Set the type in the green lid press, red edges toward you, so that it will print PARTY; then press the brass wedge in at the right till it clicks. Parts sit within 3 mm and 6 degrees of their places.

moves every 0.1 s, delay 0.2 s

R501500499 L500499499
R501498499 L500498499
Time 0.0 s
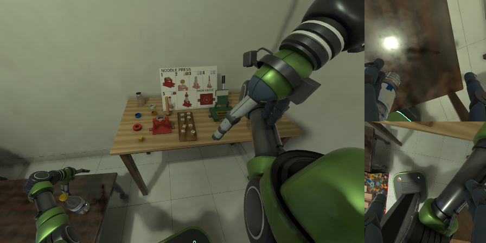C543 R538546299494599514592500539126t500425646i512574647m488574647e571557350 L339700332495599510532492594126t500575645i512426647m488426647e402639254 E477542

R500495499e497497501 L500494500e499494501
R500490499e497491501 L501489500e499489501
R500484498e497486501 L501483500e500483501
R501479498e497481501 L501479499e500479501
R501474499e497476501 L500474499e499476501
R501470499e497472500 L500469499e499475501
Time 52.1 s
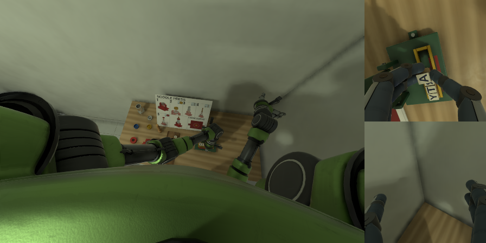C568 R627651338579547540545500411126t500425646i512574647m488574647e551649227 L553736298518598510452517414011t500515645i512490644m488482646e481642272 E509568

L498505499500501500500
L498510498500502500500
L497513498
L498513499
L498510500
L498508502
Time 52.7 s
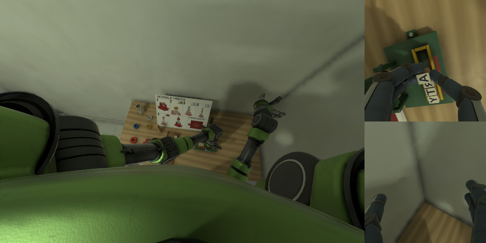C568 R627651338579547540545500411126t500425646i512574647m488574647e551649227 L553738298518598509451517414011t500515645i512490644m488482646e483642273 E509568

L497506501
L496505500
L497504499
L498502499
L499501499
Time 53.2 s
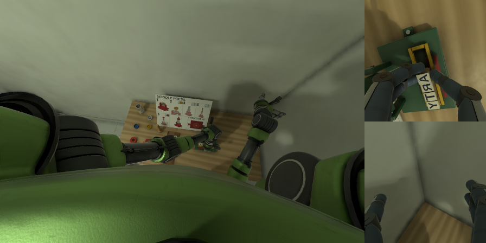C568 R627651338579547540545500411126t500425646i512574647m488574647e551649227 L552743299518598509451517415011t500515645i512490644m488483646e485640274 E509568

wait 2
Lt500495499i500501500m500508497
Lt500498500i500501500m500503499
Lt500501500i500499500m500499500
Lt500503500i500497500m500498500
Lt500504500i500495500m500497500
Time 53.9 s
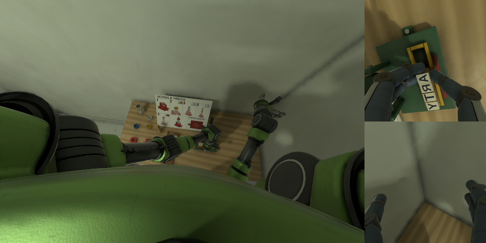C568 R627651338579547540545500411126t500425646i512574647m488574647e551649227 L552743299518598509451517415011t500515645i512491644m488482647e485640275 E509568

Lt500506500i500495500m500497499
Lt500508501i500492502m500496500
Lt500509501i500492502m500497500
Lt500509502i500493502m500500501
Lt500503501m500501500
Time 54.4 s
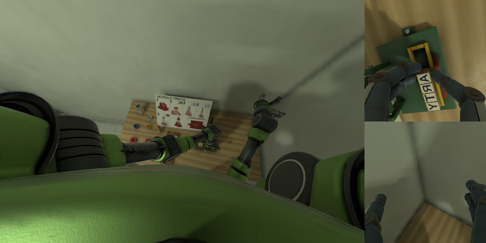C568 R627651338579547540545500411126t500425646i512574647m488574647e551649227 L552743299518598509451517415022t500520644i512484645m488477646e485640275 E509568

L499497499t500499500i500497501
L497487499501499498500
L492478497502498496500
L476481491505493490500
L460490485507487484500
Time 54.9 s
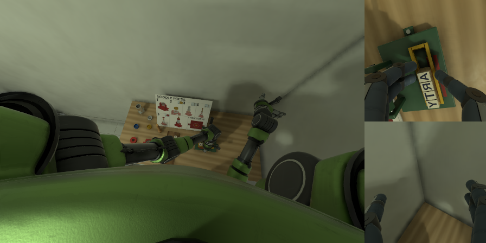C568 R627651338579547540545500411126t500425646i512574647m488574647e551649227 L551741298519598510452518414029t500524645i512478647m488478646e483641274 E509568

L445499479509483479500
L439502477510481476500
L435505476510480477500
L436505477508479479500
L437505477506479483500
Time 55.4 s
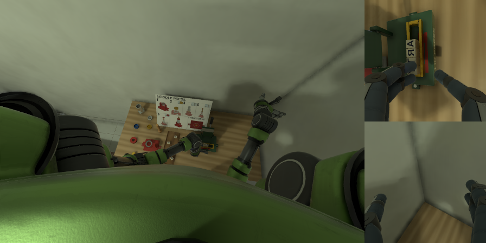C568 R627651338579547540545500411126t500425646i512574647m488574647e551649227 L532738292540587528479538410029t500524645i512478647m488478646e449650256 E509568

L438505477503479487500
L438505478499479491500
L439505478495480493500
L444505480493481495500
L450504482492483496500
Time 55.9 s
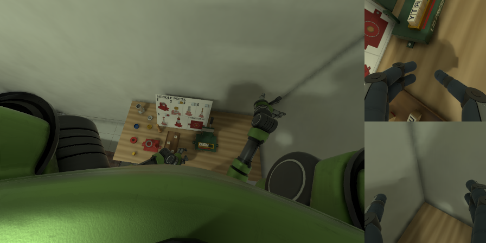C568 R627651338579547540545500411126t500425646i512574647m488574647e551649227 L504740282546576546518543412029t500524645i512478647m488478646e416642237 E509568

L458503486492485497500
L469502489493489497500
L481502492496492497500
hold
hold
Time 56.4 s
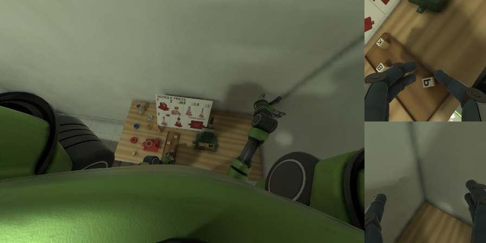C568 R627651338579547540545500411126t500425646i512574647m488574647e552649227 L484742276539579547541531414029t500524645i512478647m488478646e416634215 E509568

hold
L499500501
hold
hold
hold
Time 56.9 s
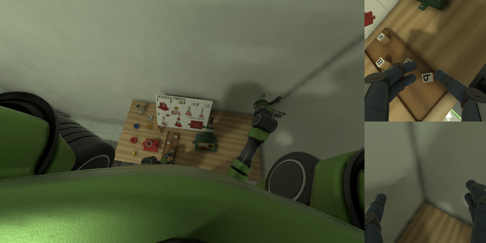C568 R627651338579547540545500411126t500425646i512574647m488574647e552649227 L483742275539579548544530415029t500524645i512478647m488478646e422633209 E509568

hold
hold
hold
hold
L500508500499500500500
L501516500
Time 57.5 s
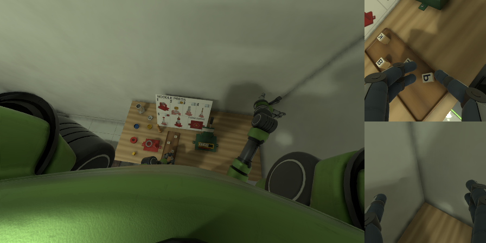C568 R627651338579547540545500411126t500425646i512574647m488574647e551649227 L482742275539579548544530415029t500524645i512478647m488478646e422633209 E509568

L501520500499501500500
L500518500
L500512500
hold
hold
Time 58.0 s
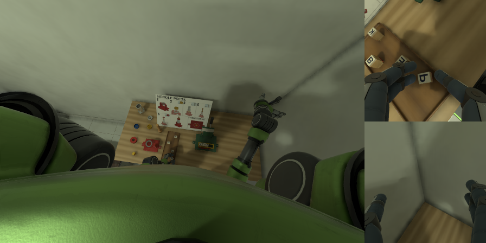C568 R627651338579547540545500411126t500425646i512574647m488574647e551649227 L483749275539579546543529414029t500524645i512478647m488478646e426636212 E509568

hold
Lt500496500i500505500m500504500
Lt500488500i500512500m500512500
Lt500493500i500505500m500505500
Lt500496499i500504499m500503499
Lt500495497i500503498m500505497
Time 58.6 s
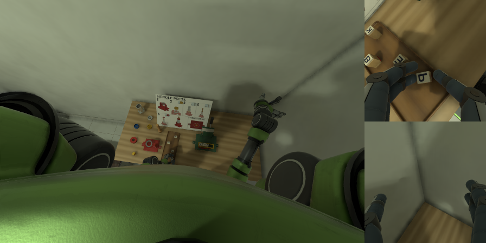C568 R627651338579547540545500411126t500425646i512574647m488574647e551649227 L483750275539579546543529414021t500520646i512482647m488481647e426636213 E509568

Lt500492496i500506497m500508497
L500497500t500493497
L501485500i500504499m500509498
L503472501500501500500m500510497
L514469504502505500500
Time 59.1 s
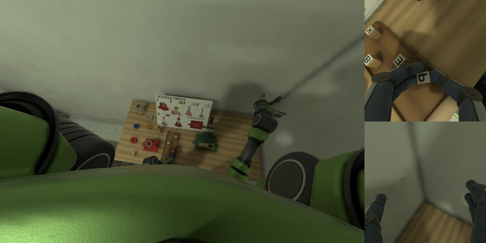C568 R627651338579547540545500411126t500425646i512574647m488574647e551649227 L483750275539579546543529414012t500515644i512489644m488482646e426636213 E509568

L526474508503509500500
L537480511504512500500
L547485515504515499500
L556489518504518498500
L561494519504520499500
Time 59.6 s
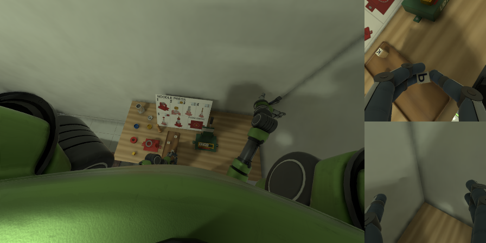C568 R627651338579547540545500411126t500425646i512574647m488574647e551649228 L489739277542579545536531412011t500515644i512491644m488482647e414635220 E509568

L562498519503520499500
L562500519501520500500
L561500520500520501500
L561499520499521502500
L561499520498521502500
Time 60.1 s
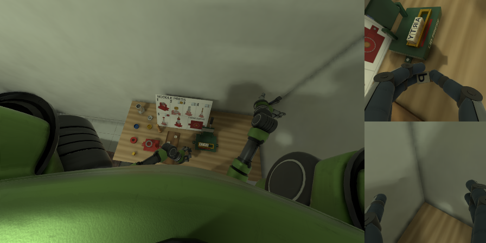C568 R627651338579547540545500411126t500425646i512574647m488574647e551649227 L518736286556575534508536407011t500515644i512491644m488482647e425645238 E509568

L561499520498520503500
L559499519497519504500
L552498516497517504500
L541498513497514503500
L524498507
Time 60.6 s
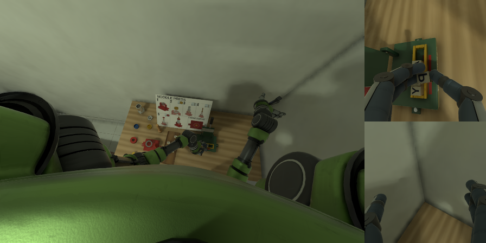C568 R627651338579547539545500411126t500425646i512574647m488574647e551649227 L546736294561578513477533409011t500515644i512491644m488482647e452650258 E509568

L509499502
L500500499500501500500
L498499499t500495499m500511496
hold
L499501500
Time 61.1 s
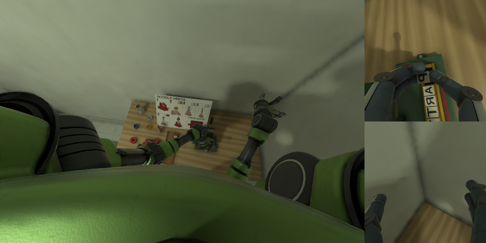C568 R627651337579547540545500411126t500425646i512574647m488574647e551649227 L557736297560580503465530411011t500515644i512491644m488482647e465648267 E509568

L499506500
L498510500
L497513499
L498512499
L498510500501500500500
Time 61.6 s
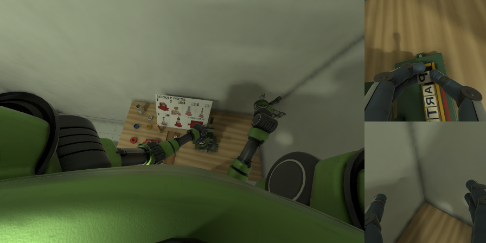C568 R627651338579547540545500411126t500425646i512574647m488574647e551649227 L556737298560580503464530412011t500516645i512491644m488483646e466647268 E509568

L498507501
L497506500
L497505500
L497504499
L498503499
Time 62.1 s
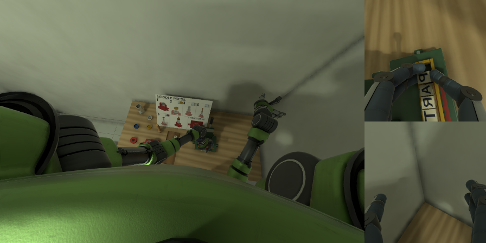C568 R627651338579547540545500411126t500425646i512574647m488574647e551649227 L556742298560580504464531412011t500516645i512491644m488483646e468647269 E509568

L499501499
hold
hold
Lt500496499m500507498
Lt500499500m500502500
Lt500501500i500499500m500499500
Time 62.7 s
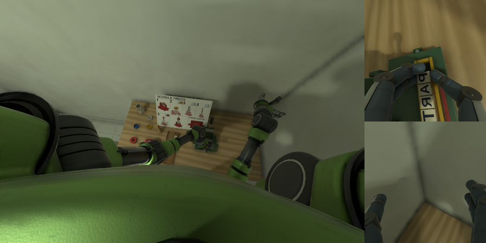C568 R627651338579547540545500411126t500425646i512574647m488574647e551649227 L556743298560580503464531412011t500515645i512491644m488483646e469647270 E509568

Lt500503500i500497500m500498499
Lt500504500i500496500m500497499
Lt500507501i500492501m500496500
Lt500509501i500491501m500496500
Lt500510502i500491502m500498500
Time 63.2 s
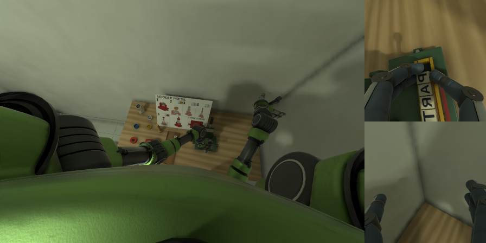C568 R627651338579547540545500411126t500425646i512574647m488574647e551649227 L556743298560580504464531412015t500516644i512489644m488479646e469647270 E509568

Lt500510502
Li500496501m500501500
L499495499t500500501
L499481497t500497500
L498467491
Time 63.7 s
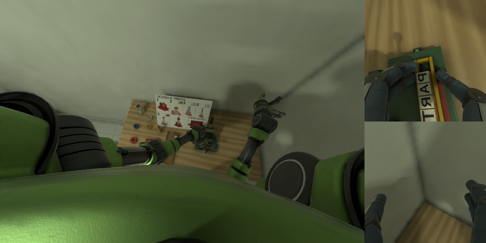C568 R627651338579547540545500411126t500425646i512574647m488574647e551649227 L555743298560580504464531412032t500527646i512479646m488477646e469647270 E509568

L496456479
L491454474
L479458489504500499500
L469466512507501499500
L461476532509501498500
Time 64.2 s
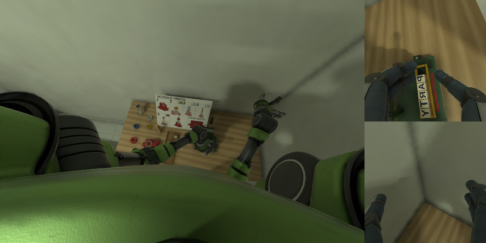C568 R627651338579547540545500411126t500425646i512574647m488574647e551649227 L553727291560580504464531412029t500524646i512478646m488478646e459649262 E509568

L458482541509501499500
L453487541509501500500
L450488538508501501500
L446488534508501501500
L443489530507501502500
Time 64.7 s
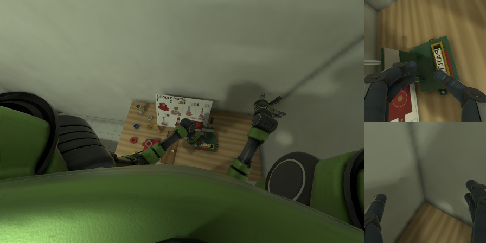C568 R627651338579547540545500411126t500425646i512574647m488574647e551649227 L538718305561578512464542417029t500524646i512478646m488478646e448650255 E509568

L441490526506501503500
L440492523505501503500
L438493519505501503500
L437494515504501504500
L436495511503501504500
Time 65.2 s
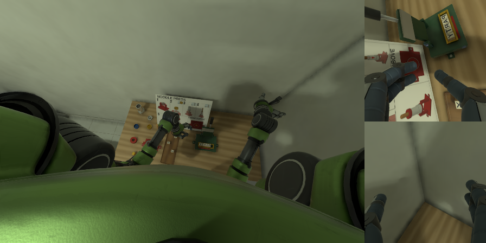C568 R627651338579547540545500411126t500425646i512574647m488574647e551649227 L512713319560578519461549422029t500524646i512478646m488478646e444649247 E509568

L435496507502502504500
L435497503501502504500
L435499499500501504500
L435500496499501504500
L435500493
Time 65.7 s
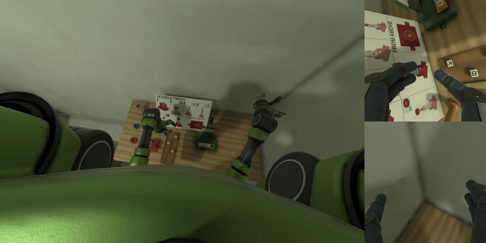C568 R627651338579547540545500411126t500425646i512574647m488574647e551649227 L480711324556580520456550425029t500524646i512478646m488478646e447649241 E509568

L435501489498501503500
L436503484496501503500
L437504481495500503500
L438505478495500502500
L440506474495500500500
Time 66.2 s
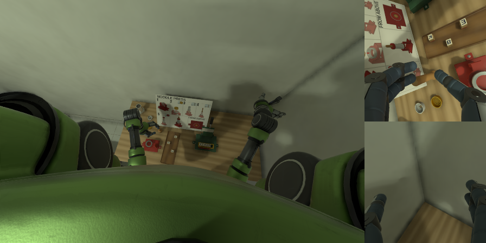C568 R627651338579547540545500411126t500425646i512574647m488574647e551649227 L451711320554583517453546424029t500524646i512478646m488478646e453649241 E509568

L442506469494500499500
L444507465493500499500
L447507462492500498500
L452509456491499496500
L456509451491498494500
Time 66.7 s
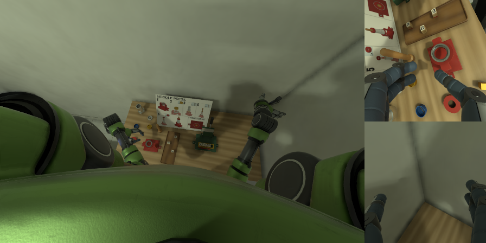C568 R627651338579547540545500411126t500425646i512574647m488574647e551649227 L424714307555583510454540420029t500524646i512478646m488478646e455649247 E509568

L462509446491497491500
L468510444491496489500
L476514445491496487500
L485522455492496488500
L494535484495497492500
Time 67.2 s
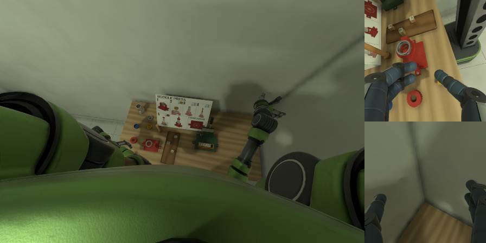C568 R627651338579547540545500411126t500425646i512574647m488574647e552649227 L408717286564577503462535414029t500524646i512478646m488478646e450650255 E509568

L500545510
L503546521
L503539517
L502523509
hold
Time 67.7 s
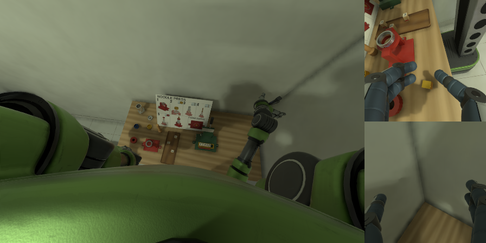C568 R627651338579547540545500411126t500425646i512574647m488574647e552649227 L405733281573569501470533410029t500524646i512478646m488478646e438649261 E509568

hold
hold
L500499498500500500500
L500500499
hold
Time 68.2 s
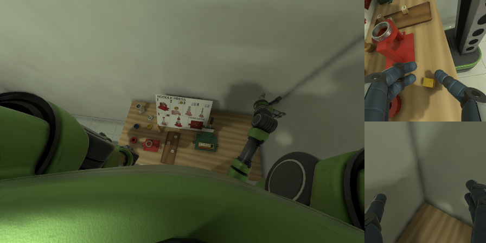C568 R627651338579547540545500411126t500425646i512574647m488574647e552649227 L406739283572569501470532410029t500524646i512478646m488478646e435648264 E509568

hold
L499504501500507500500
L499509502500515500500
L499516503500522500500
L499520503500523500500
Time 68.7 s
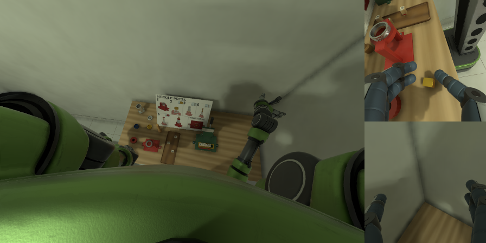C568 R627651338579547540545500411126t500425646i512574647m488574647e552649227 L405739283572569499468532411029t500524646i512478646m488478646e434648264 E509568

L499524502500516500500
L500525501
L500517500501502501500
L500508499
hold
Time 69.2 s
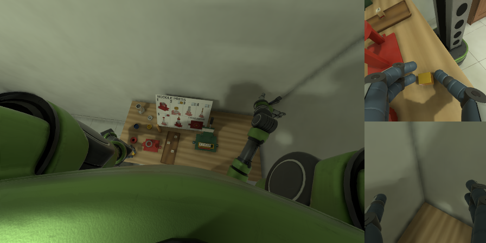C568 R627651338579547540545500411126t500425646i512574647m488574647e552649227 L405750284570568479445532423029t500524646i512478646m488478646e426646272 E509568

hold
hold
hold
hold
Lt500491500i500507500m500508500
Lt500488500i500511500m500512500
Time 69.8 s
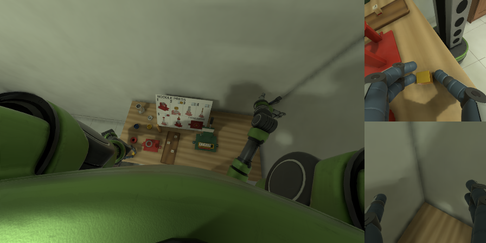C568 R627651338579547540545500411126t500425646i512574647m488574647e552649227 L405751284569569479445532423029t500524646i512478646m488478646e425645273 E509568

Lt500494499i500505500m500505500
Lt500498498i500500499m500501499
Lt500494496i500501498m500505497
Lt500489495i500506497m500509496
L500493499
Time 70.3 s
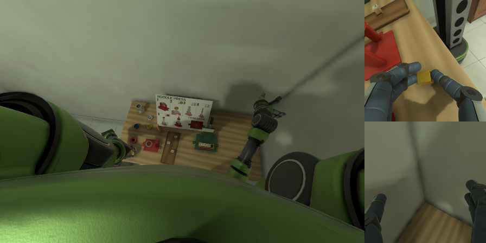C568 R627651338579547540545500411126t500425646i512574647m488574647e552649227 L405751284569569479445532423016t500517646i512485646m488482647e425645273 E509568

L500481499t500490496i500506498m500512496
L503467500501500501500t500491497
L509456503502499503500m500513495
L518450508505499507500m500514495
L528449514508498511500i500501500
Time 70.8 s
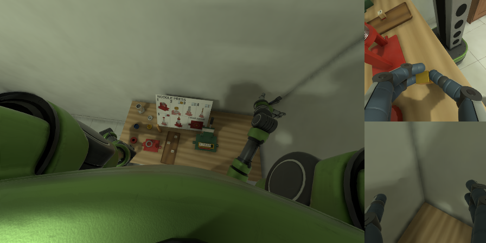C568 R627651338579547539545500411126t500425646i512574647m488574647e552649227 L405743284568570480444532423010t500514644i512492643m488482647e431647268 E509568

L538455520511497515500
L546465524514496517500
L552477527515495518500
L556487528515494518500
L558494528514494515500
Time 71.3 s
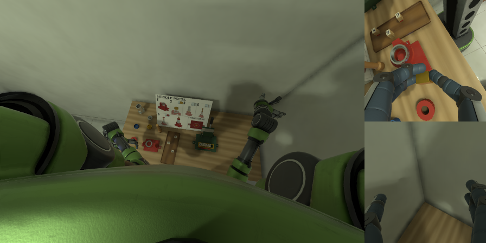C568 R627651338579547539545500410126t500425646i512574647m488574647e551649227 L419724293552585494440531426010t500514644i512492643m488482646e455650249 E509568

L558498527513494511500
L559500524511494506500
L560501518508495501500
L562501513506496497500
L563500508505496495500
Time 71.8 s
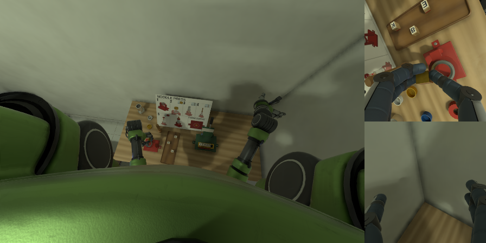C568 R627651338579547540545500411126t500425646i512574647m488574647e551649227 L445722306533593515440533427009t500514644i512493643m488482646e456646229 E509568

L564500506503496494500
L564500505502497494500
L565500505500497494500
L565500505499497495500m500515494
L565500505497497496500
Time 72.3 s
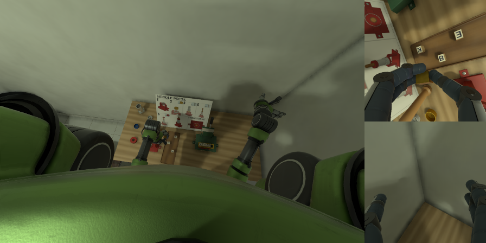C568 R627651338579547540545500411126t500425646i512574647m488574647e551649227 L474722310537590522446540426009t500514644i512493643m488482646e443646228 E509568

L565501505496497498500
L565500505496497499500
L565500505495497500500
L565500501494498499500
L564500495493498496500
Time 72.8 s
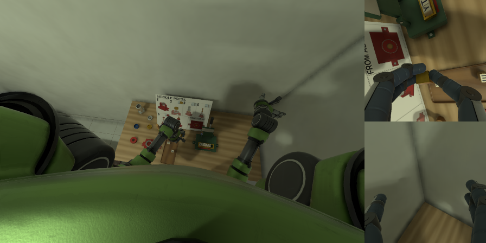C568 R627651338579547539545500411126t500425646i512574647m488574647e551649227 L503722312539590520452538421009t500514644i512493643m488482646e441649243 E509568

L563500488493499493500
L561500483493499490500
L560501480492499486500
L559503479492499483500
L557509478493499481500
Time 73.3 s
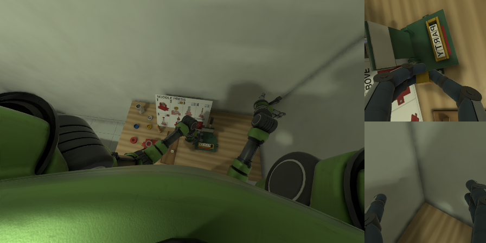C568 R627651338579547539545500411126t500425646i512574647m488574647e551649227 L532723308546588511456534417009t500514644i512493643m488482646e451650258 E509568

L553519478494499481500
L546527481495499483500
L536531485496499486500
L524526489497499491500
L511515494
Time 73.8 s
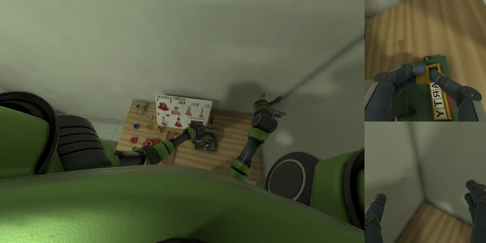C568 R627651338579547539545500411126t500425646i512574647m488574647e551649227 L556730299568574504467535413009t500514644i512493643m488482646e460649264 E509568

hold
hold
L499500499t500492498m500516494
hold
hold
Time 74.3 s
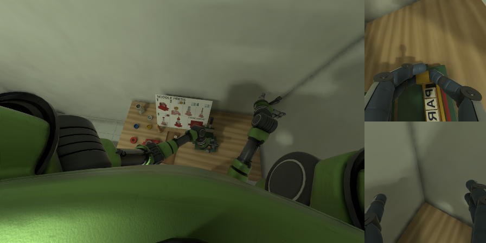C568 R627651338579547540545500411126t500425646i512574647m488574647e551649227 L561735297572570503469535412010t500514644i512493643m488482646e465648267 E509568

L500504500500498499500
L500509500500496499500t500490496i500501500
L499511499
L497510499
L496507499
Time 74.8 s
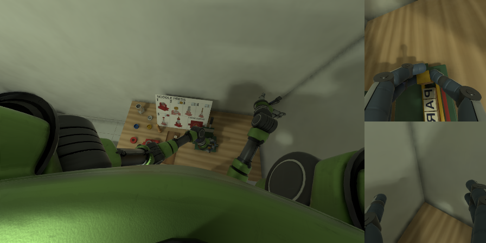C568 R627651338579547540545500411126t500425646i512574647m488574647e551649227 L561737297572569505472535411010t500515645i512493643m488483646e465648267 E509568

L496506500
L498506500
L499507499
L499507499
L499506499
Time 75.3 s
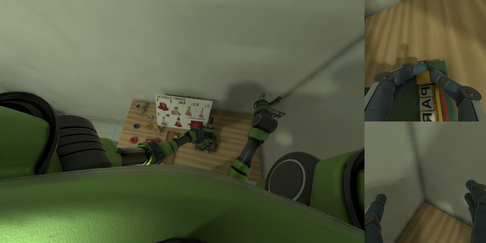C568 R627651338579547540545500411126t500425646i512574647m488574647e551649227 L560741297572569506473535411009t500515645i512493643m488483646e467647268 E509568

hold
hold
L500500499
hold
hold
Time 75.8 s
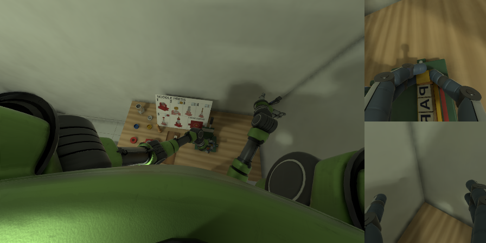C568 R627651338579547540545500411126t500425646i512574647m488574647e551649227 L560743297572569506473536411009t500514645i512493643m488483646e468647269 E509568

Lt500493498m500512496
Lt500498499m500504499
Lt500501500i500499500m500499500
Lt500502500i500498500m500498500
Lt500503500i500496500m500497500
